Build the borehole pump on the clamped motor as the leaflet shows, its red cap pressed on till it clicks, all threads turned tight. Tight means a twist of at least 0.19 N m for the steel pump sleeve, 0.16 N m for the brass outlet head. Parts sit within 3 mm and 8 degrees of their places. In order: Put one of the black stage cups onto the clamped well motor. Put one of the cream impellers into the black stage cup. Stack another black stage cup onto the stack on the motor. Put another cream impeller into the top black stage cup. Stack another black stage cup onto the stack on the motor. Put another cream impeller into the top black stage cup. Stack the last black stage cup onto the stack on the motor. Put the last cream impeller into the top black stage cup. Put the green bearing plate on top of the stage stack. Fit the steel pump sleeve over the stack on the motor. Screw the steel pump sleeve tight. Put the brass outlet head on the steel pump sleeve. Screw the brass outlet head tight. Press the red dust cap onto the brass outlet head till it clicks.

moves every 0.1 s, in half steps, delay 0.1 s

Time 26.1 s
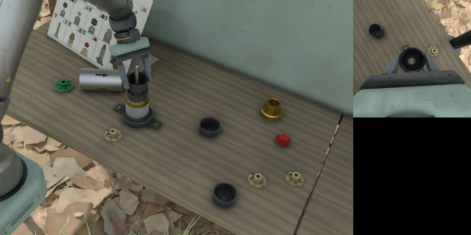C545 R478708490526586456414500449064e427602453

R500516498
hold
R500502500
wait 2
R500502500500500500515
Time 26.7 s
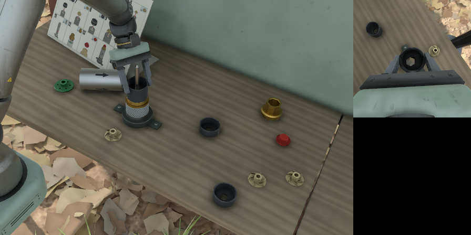C545 R478711490526586457414500449064e428604454

hold
hold
hold
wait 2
R498486502
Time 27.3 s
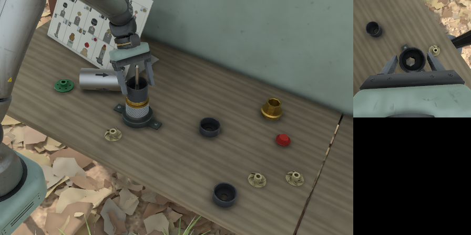C545 R478711490526586457414500449079e428604454

R498468504
R496442506
R496422506
R498412506
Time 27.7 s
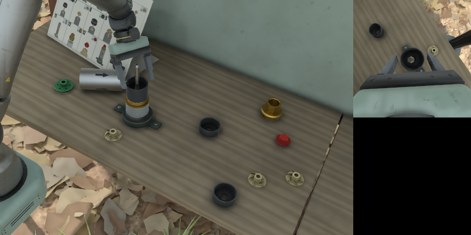C545 R478704491526586457414500449079e426601452

R500414504
R512430497500498500500
R523452487500494500500
R539476476500492500500
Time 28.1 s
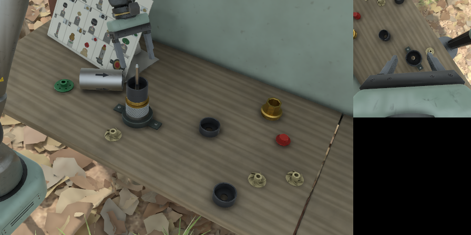C545 R478686491526586457414500448079e421597446

R553498468500490500464
R568520457500486500500
R578536449500484500500e529504483
R582544446500482500500e535508482
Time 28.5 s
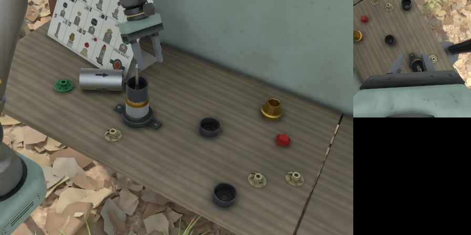C545 R490685484529586459419500441043e423596443

R584546444500482500500
R582546444500482500500
R582546444500482498500
R584548444500484498500
